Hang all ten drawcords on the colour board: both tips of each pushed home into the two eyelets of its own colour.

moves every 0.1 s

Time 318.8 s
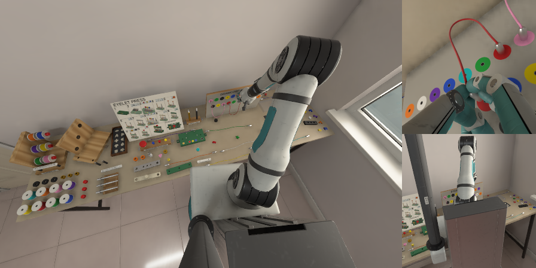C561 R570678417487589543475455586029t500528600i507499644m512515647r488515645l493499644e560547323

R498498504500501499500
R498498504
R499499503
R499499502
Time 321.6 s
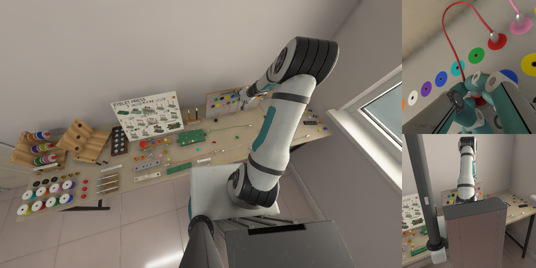C561 R568677423486584552477446581037t500528600i507495644m516521647r485521646l493495644e560548325

hold
hold
hold
hold
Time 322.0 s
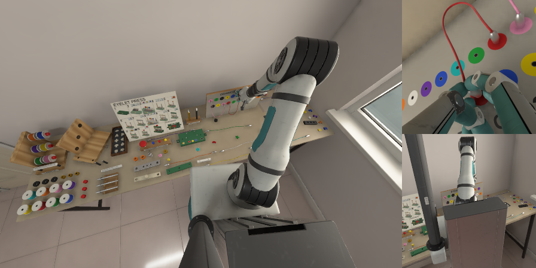C561 R568677423485584552477446581038t500528600i507495644m517521648r485521646l493495644e560548325

R498498506
R498498508
R498497510501500500500m498501499
R497497511m497502498r499503501
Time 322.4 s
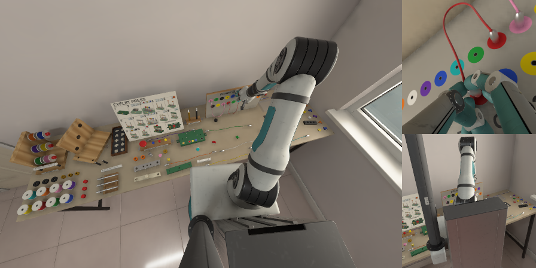C561 R568677423485584552477446581036t500528600i507494644m517519647r485519646l493494644e559548326

R497498512m496505498r499506502
R497499512m496509499r499510503
R497500512m497514502r500514504
R497501513m498519505r500517505
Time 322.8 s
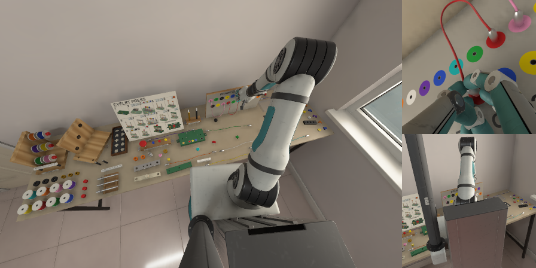C561 R568677424485584553477445581033t500528600i507493644m514517643r484518646l493493644e559548327

R497500513
R497499514
R497498514m502505503r502503499
Rm503507504r503505497
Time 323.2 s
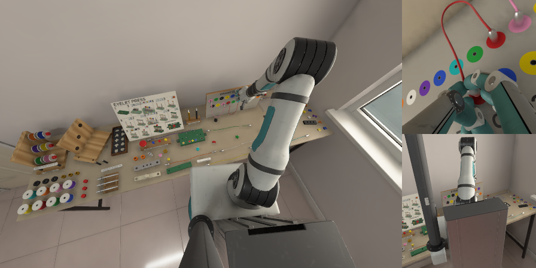C561 R568677425485583553477445580035t500528600i507493644m515518646r484519647l493493644e559549327

Rm503510505r503508498
Rm503517505r503514499
Rm502524505r501522504
Rm498524503r500527506
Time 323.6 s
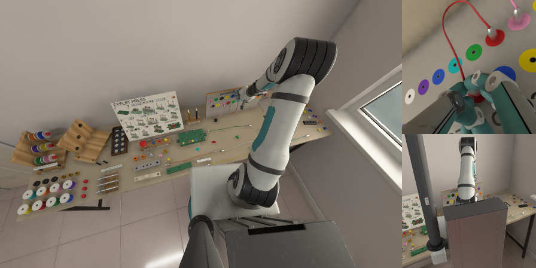C561 R568676425485583553477445580031t500528600i507495644m516516647r487515642l493495644e559549327

hold
Rm499506499r498506504
R497499512m498509499r498505504
R499499504500500500500m498513500r499506504
